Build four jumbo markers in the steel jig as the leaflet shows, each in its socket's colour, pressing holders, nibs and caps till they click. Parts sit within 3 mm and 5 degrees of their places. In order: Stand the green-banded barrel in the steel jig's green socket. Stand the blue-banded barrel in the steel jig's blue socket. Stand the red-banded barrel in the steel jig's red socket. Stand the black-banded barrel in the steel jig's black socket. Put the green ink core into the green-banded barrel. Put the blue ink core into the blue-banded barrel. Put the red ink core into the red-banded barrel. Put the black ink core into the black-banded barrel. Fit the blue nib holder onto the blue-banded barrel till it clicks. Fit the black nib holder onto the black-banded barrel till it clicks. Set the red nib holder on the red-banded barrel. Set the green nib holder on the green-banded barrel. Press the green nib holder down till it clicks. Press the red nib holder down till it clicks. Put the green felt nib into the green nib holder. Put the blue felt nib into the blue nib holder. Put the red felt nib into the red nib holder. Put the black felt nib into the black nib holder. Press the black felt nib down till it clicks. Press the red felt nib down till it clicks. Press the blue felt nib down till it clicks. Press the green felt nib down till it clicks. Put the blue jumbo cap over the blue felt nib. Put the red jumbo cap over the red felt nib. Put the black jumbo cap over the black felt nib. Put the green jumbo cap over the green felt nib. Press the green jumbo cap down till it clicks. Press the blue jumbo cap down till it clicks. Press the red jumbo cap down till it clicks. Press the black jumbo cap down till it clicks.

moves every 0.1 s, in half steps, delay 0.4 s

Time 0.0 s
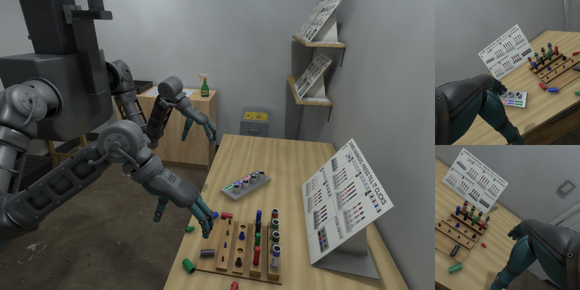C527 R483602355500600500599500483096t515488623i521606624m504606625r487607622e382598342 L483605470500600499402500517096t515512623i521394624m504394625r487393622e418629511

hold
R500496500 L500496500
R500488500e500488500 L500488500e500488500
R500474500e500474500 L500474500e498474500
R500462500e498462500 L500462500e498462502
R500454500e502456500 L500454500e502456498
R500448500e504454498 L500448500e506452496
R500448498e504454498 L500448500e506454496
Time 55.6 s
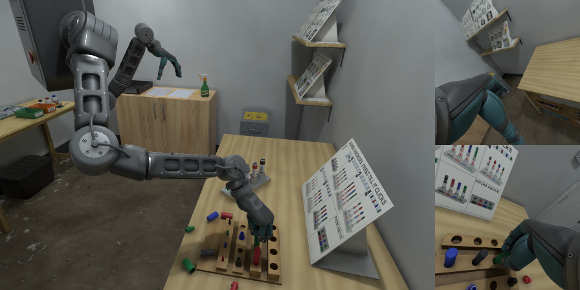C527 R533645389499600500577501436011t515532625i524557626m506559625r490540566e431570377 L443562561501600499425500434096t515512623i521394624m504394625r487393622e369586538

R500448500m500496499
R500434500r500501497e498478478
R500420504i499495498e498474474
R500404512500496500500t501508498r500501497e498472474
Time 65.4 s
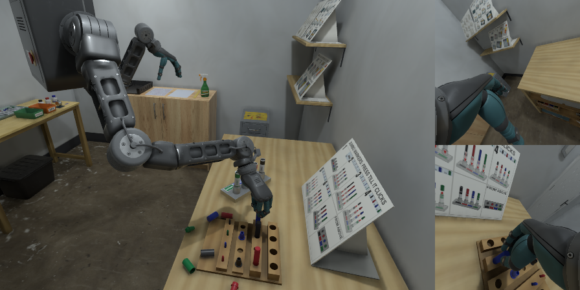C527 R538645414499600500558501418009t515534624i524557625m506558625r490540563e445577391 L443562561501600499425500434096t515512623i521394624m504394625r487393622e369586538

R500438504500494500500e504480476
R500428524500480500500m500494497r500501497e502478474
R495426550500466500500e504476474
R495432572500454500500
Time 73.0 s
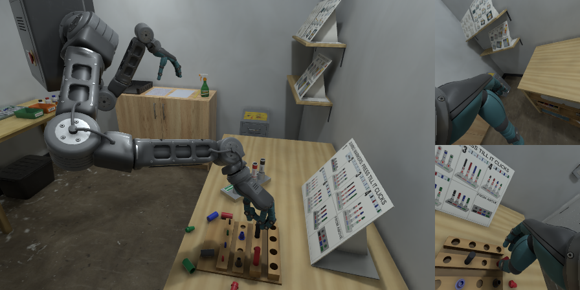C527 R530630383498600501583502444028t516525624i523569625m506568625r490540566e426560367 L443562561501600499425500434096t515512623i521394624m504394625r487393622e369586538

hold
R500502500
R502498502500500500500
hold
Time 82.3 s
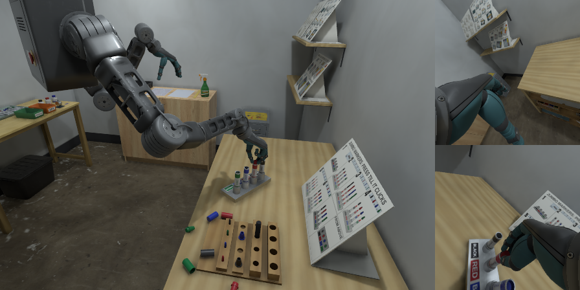C527 R543635483500600500600500510009t515533624i524557625m506557625r490543556e465573406 L443562561501600499425500434096t515512623i521394624m504394625r487393622e369586538

Rt500497500m500506500r500499505
Rr500499506
Rr500499505
Rr500499504
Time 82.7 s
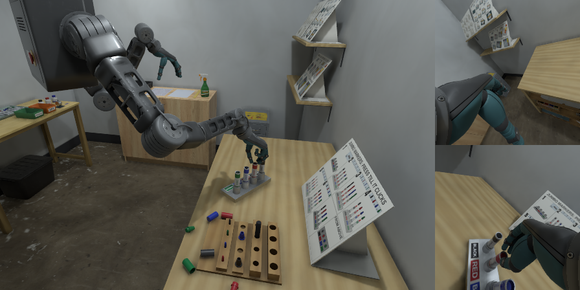C527 R543635483500600500600500510019t515528624i524562625m506563625r490543556e465573406 L443562561501600499425500434096t515512623i521394624m504394625r487393622e369586538

R500486496500502500500
R498460490500504500500
R497448466500510500500e505478466
R495454432500516500500e497470442
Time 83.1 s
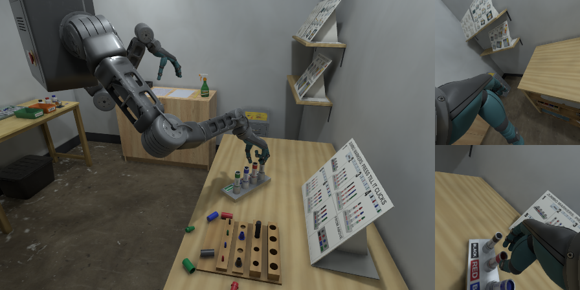C527 R543635483500600500600500510028t515525624i524568625m506569625r490541564e465573406 L443562561501600499425500434096t515512623i521394624m504394625r487393622e369586538

R490472404500522500500e485468430
R488488394500526500500e477468428
R488498392500528502500
R488502392498530502500
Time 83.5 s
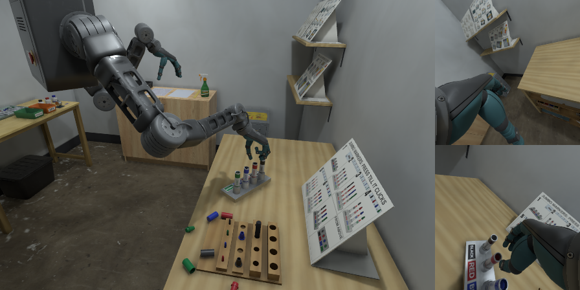C527 R542627478500600500600500504028t515525624i524568625m506569625r490540566e465569399 L443562561501600499425500434096t515512623i521394624m504394625r487393622e369586538

R488504392498532500500
R488506392500532500500
R488506392500532500500
R488506390498532500500
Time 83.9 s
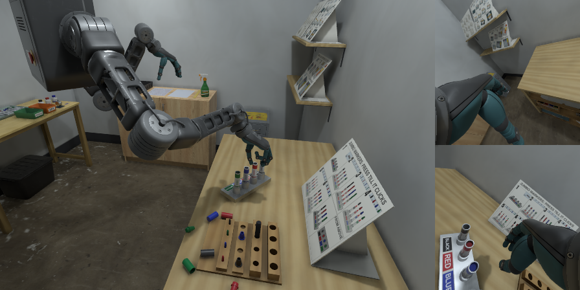C527 R540625459499600500599501488028t515525624i524568625m506569625r490540566e461564388 L443562561501600499425500434096t515512623i521394624m504394625r487393622e369586538

R488508392498532500500e463482463
R488510392500530500500e463484467
R490516396500528500500e462490473
R490526402498524500500
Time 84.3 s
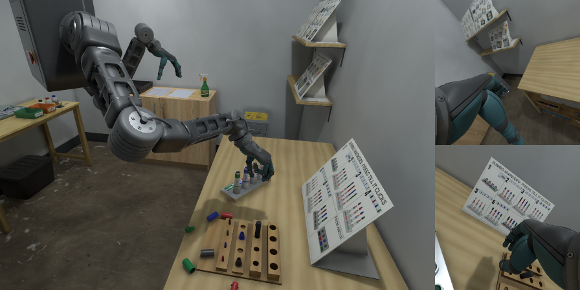C527 R538626435499600500594501465028t515525624i524568625m506569625r490540566e454559377 L443562561501600499425500434096t515512623i521394624m504394625r487393622e369586538

R491536420498520500500
R493544446500514500500
R496544472500510500500
R498536490
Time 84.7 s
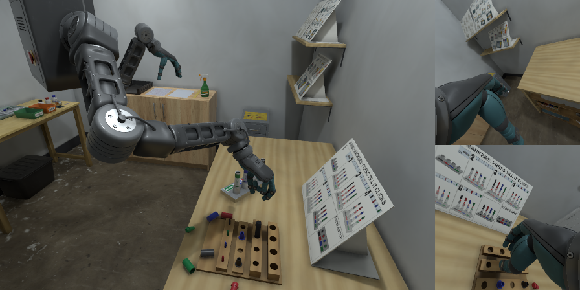C527 R536628413499600500584501446028t515525624i524568625m506569625r490540566e446556370 L443562561501600499425500434096t515512623i521394624m504394625r487393622e369586538

R500522498
R500510500
hold
hold
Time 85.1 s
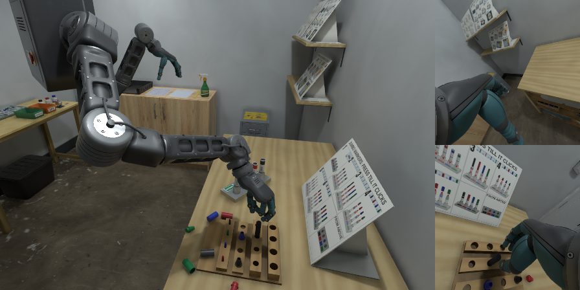C527 R534637400499600500577501436028t515525624i524568625m506569625r490540566e441559370 L443562561501600499425500434096t515512623i521394624m504394625r487393622e369586538

R500500500
hold
hold
R502508502
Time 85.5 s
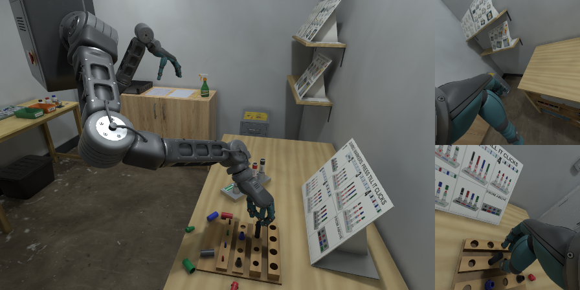C527 R534640400499600500577501436028t515525624i524568625m506569625r490540566e441560371 L443562561501600499425500434096t515512623i521394624m504394625r487393622e369586538

R506514504
R506520504
R502522502
R500520502
R500516502e506502504
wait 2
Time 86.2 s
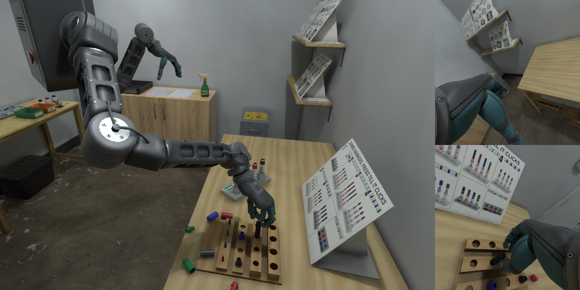C527 R535643401499600500577501436028t515525624i524568625m506569625r490540566e442562373 L443562561501600500425500434096t515512623i521394624m504394625r487393622e369586538

hold
Rt500505500i500496500m500495500
hold
Rt500505500i500496500m500495500
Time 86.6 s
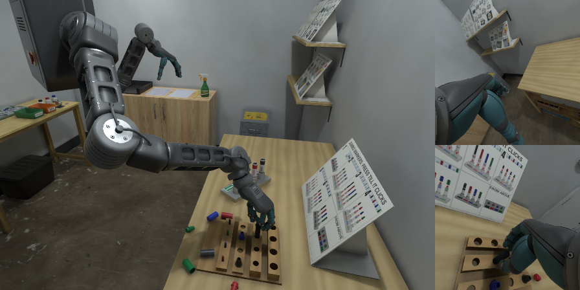C527 R535645401499600500577501436028t515525624i524568625m506569625r490540566e443562374 L443562561501600500425500434096t515512623i521394624m504394625r487393622e369586538

Rt500504500i500496500m500495500
Rt500504500i500496500m500495500
Rt500504500i500495500m500495500
Rt500504500i500495500m500495500
Rt500499500i500495500m501500500
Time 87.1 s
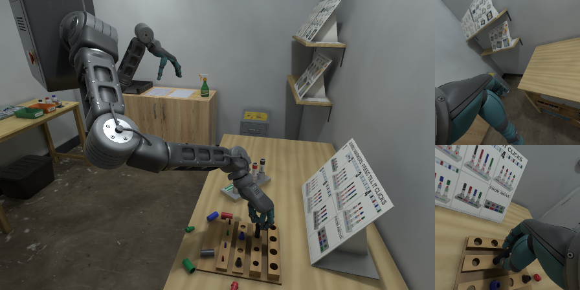C527 R535645401499600500577501436018t515531624i524564625m506563625r490540566e443562374 L443562561501600499425500434096t515512623i521394624m504394625r487393622e369586538

Ri500495500
Rt500505499i499499500m500497499
Rt501511497i499499499m499494498r500500498
Rr500500497
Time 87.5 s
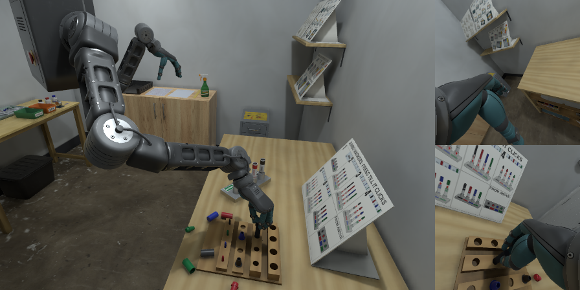C527 R535645401499600500577501436011t515533625i524559625m506559626r490540566e443562373 L443562561501600499425500434096t515512623i521394624m504394625r487393622e369586538

R500490500i499497499m500495498
R500470500i499496499r500500497
R500450500r500500497
R500436500
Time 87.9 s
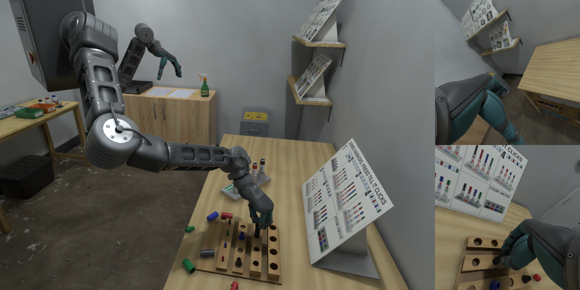C527 R535645401499600500577501436010t515533625i524558626m506558626r490540565e443562373 L443562561501600499425500434096t515512623i521394624m504394625r487393622e369586538

R504430518500496502500r500501497e506472482
R511426548500488502500e522472490
R517432576500482500500t500510497i500496498m500494497r500501497e534480503
R520446594500478500500e544488515
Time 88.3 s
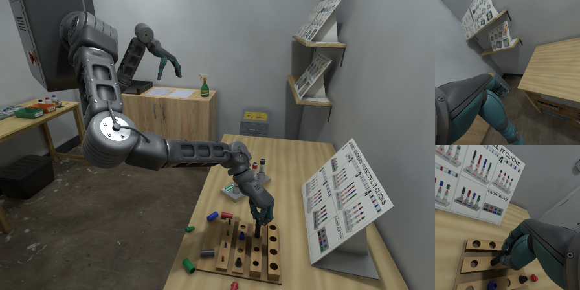C527 R535640401499600500577501436009t515534624i523558626m506558626r490540561e442560372 L443562561501600499425500434096t515512623i521394624m504394625r487393622e369586538

R520462602500476500500e550496523
R522466604500474500500r500501499e554498529
R520470606500472500500
R522472606500470500500r500501499
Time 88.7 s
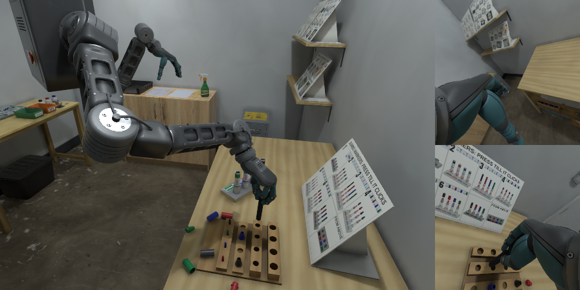C527 R537625410499600500581501442009t515534624i524558626m507558626r490541558e446555370 L443562561501600499425500434096t515512623i521394624m504394625r487393622e369586538

R522474606502470500500
R522472606502470500500
R520472608500472500500t500511497
R522472608500472498500m499493497
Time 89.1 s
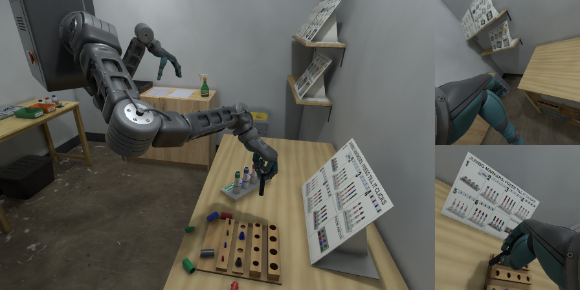C527 R542617434499600499592500461009t515534624i524557625m507558626r490543556e459555378 L443562561501600500425500434096t515512623i521394624m504394625r487393622e369586538

R522474608502472498500i499496499
R520476606502472500500
R520480606502476500500
R520490604502478500500t500511496i499495498
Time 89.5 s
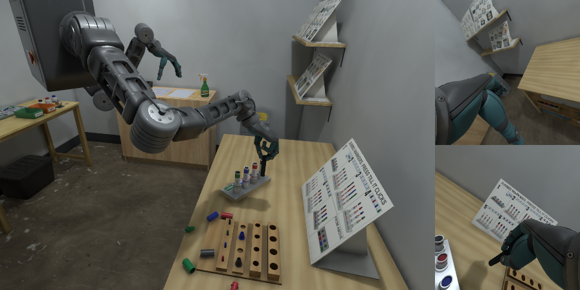C527 R546611454499600499598501478009t515534624i524557625m507558626r490543556e466558386 L443562561501600500425500434096t515512623i521394624m504394625r487393622e369586538

R516508588500482500500
R513528562500486498500
R507538536500490498500
R502536514
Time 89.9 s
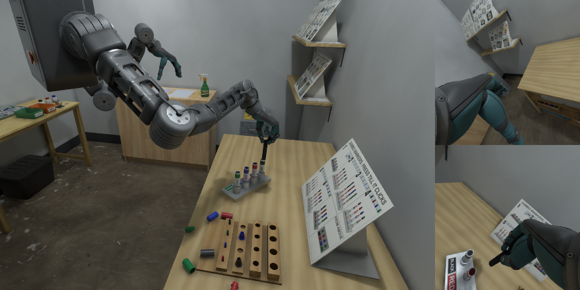C527 R550606477500600499600500498009t515534624i524558625m506558626r490543556e473563402 L443562561501600500425500434096t515512623i521394624m504394625r487393622e369586538

R500522502
R500510498
hold
hold
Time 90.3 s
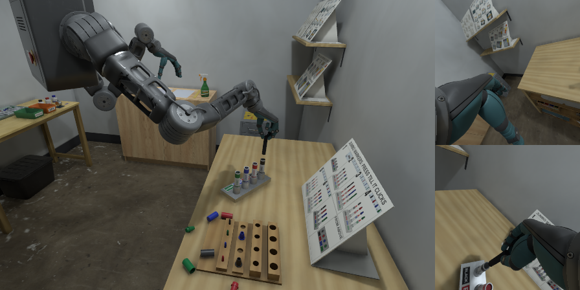C527 R553610491500600499600500509008t515534624i524557625m506558626r490543556e475566414 L443562561501600500425500434096t515512623i521394624m504394625r487393622e369586538

hold
hold
R498502502496500496500
R496506504492500494500
R496508504492500496500
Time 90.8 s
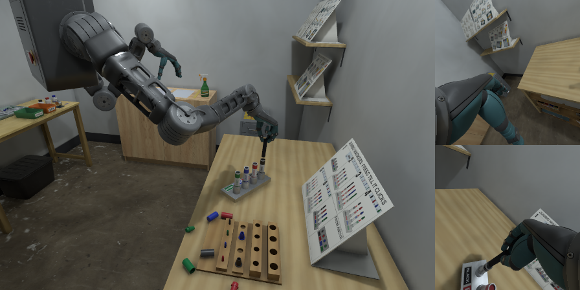C527 R553613492501600499600499510008t515534624i524557625m506558626r490543556e475567414 L443562561501600499425500434096t515512623i521394624m504394625r487393622e369586538

R498508500
R500508500
R500512500
R500514500
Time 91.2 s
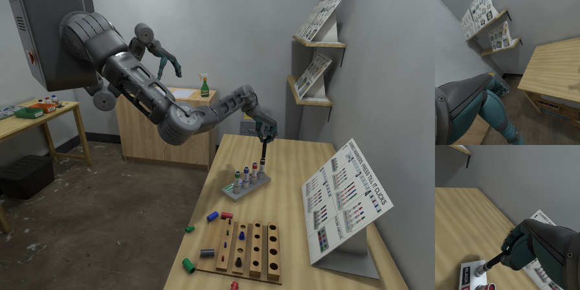C527 R552614492503600496599497510008t515534624i524557625m506558626r490543556e474567415 L443562561501600499425500434096t515512623i521394624m504394625r487393622e369586538

R500518500
R500526500
R500534500
R500544500
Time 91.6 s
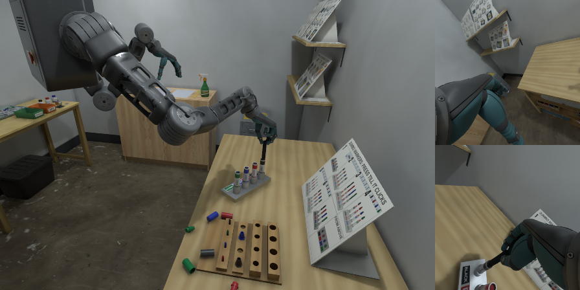C527 R552616492504600495599497510008t515534624i524557625m506558626r490543556e474568415 L443562561501600499425500434096t515512623i521394624m504394625r487393622e369586538

R500548500
R498546500e496506506
R500538500
R502530500
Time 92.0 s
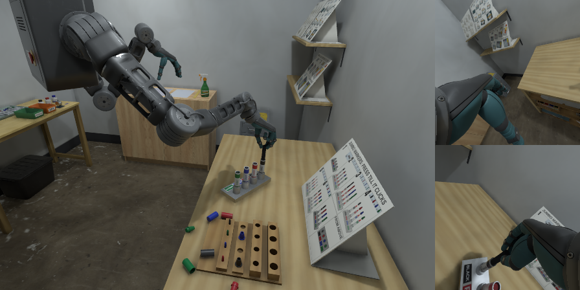C527 R552622492504600495599497510008t515534624i524557625m506558626r490543556e473569416 L443562561501600499425500434096t515512623i521394624m504394625r487393622e369586538

R500524502
R498518500
R500512500
hold
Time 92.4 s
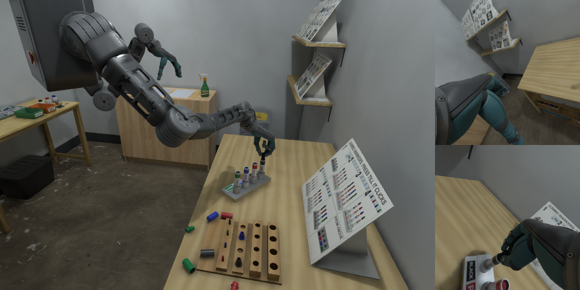C527 R552631492504600495599497510008t515534624i524557625m506558626r490543556e472571418 L443562561501600499425500434096t515512623i521394624m504394625r487393622e369586538

hold
hold
hold
hold
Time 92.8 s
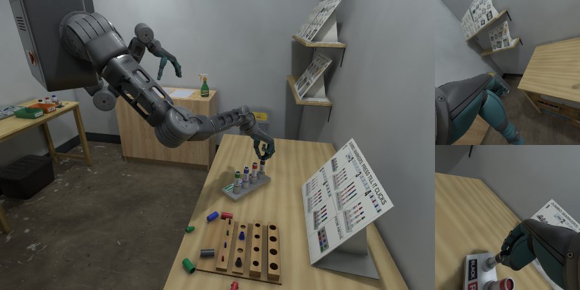C527 R552635492504600495599497510008t515534624i524557625m506558626r490543556e471572419 L443562561501600499425500434096t515512623i521394624m504394625r487393622e369586538

Rt500506498i499498499m500496498
Rt500499500i500499500m500499500
Rt500498500i500502500m500502500
Rt500496500i500504500m500505500
Rt500492500i500510500m500511500r500499502
Rt500493500r500498506
